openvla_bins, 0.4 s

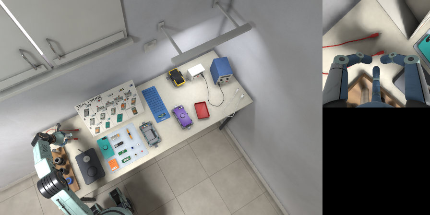R -653 205 1547, 24 4 97, 73 65 -21, 22, tips 0 -19 133, 17 9 133, -17 10 133. Base. Camera 1596, 1 -38 -92

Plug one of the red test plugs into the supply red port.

124 132 137 87 150 142 40 128 128 128 128 128 128 128 128 128 128 128 128
